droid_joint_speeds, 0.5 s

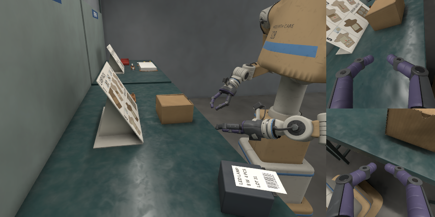R joints -26 23 -25 124 -11 -39 100, 281 -122 59, 60 46 -66, 61 -79 0, 15, tips 0 -16 146, 0 15 147. L joints -24 43 -19 115 -14 -1 85, 322 192 98, 66 -64 -39, -74 -50 -44, 24, tips 0 20 146, 0 -20 147. Torso joints 587. Base. Camera 508 796 422, 5 -92 -39, -100 -6 2

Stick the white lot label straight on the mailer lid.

[0.00, 0.00, 0.00, 0.00, 0.00, 0.00, 0.00, 0.88, 0.000, 0.000, 0.000, 0.000, 0.000, 0.000, -0.54, 0.68, 0.33, -0.25, 0.12, 1.07, -0.58, 0.80, 0.000, 0.000, 0.000, 0.000, 0.000, 0.000, 0.000, 0.000, 0.000, 0.000]
